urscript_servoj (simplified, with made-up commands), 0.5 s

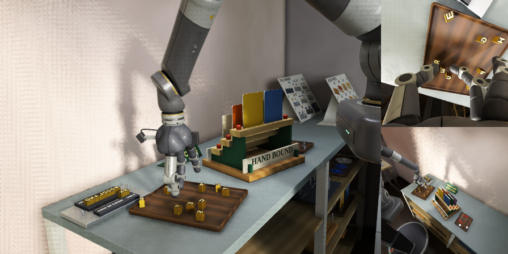R joints -37 52 -48 112 43 49 31, 560 -22 959, 0 -4 -100, 3 -100 4, 26, tips 0 -26 175, 30 112 167, 0 23 178, -30 115 165. Torso joints 900. Base. Camera 293 763 1297, 27 -94 -21, -96 -26 -5
servoj([-0.6472, 0.9091, -0.8369, 1.9509, 0.7433, 0.8636, 0.5426])
rq_move(212)
set_thumb([0.000, -0.026, 0.175])
set_index([0.030, 0.112, 0.167])
set_middle([0.000, 0.023, 0.178])
set_ring([-0.030, 0.115, 0.165])
set_torso([0.900])
set_base([0.000, 0.000, 0.0000])

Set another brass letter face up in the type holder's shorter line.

servoj([-0.4697, 1.0412, -0.7380, 1.5673, 0.5677, 0.9955, 0.2970])
rq_move(210)
set_index([0.030, 0.124, 0.157])
set_ring([-0.030, 0.124, 0.157])
set_base([0.000, 0.000, -0.0001])
